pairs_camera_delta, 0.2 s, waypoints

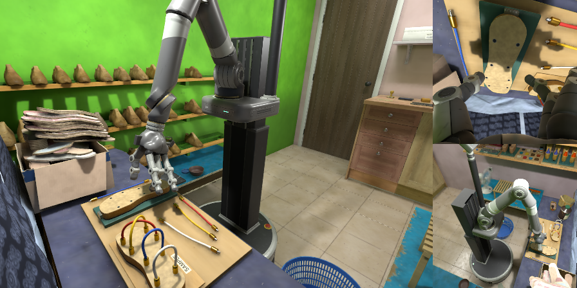R -252 123 773, -24 97 8, 77 24 -58, 85, tips 0 -55 176, 30 125 157, 0 54 178, -30 122 159. Base. Camera 498, 3 -93 -36

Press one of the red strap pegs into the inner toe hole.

position x=+0 y=+0 z=+0 grip=+1 thumb thumb_x=+0 thumb_y=+0 thumb_z=+0 index index_x=+0 index_y=-1 index_z=+0 middle middle_x=+0 middle_y=+0 middle_z=+0 ring ring_x=+0 ring_y=+3 ring_z=-3 | base forward=+0 left=+0 turn_left=+0.0
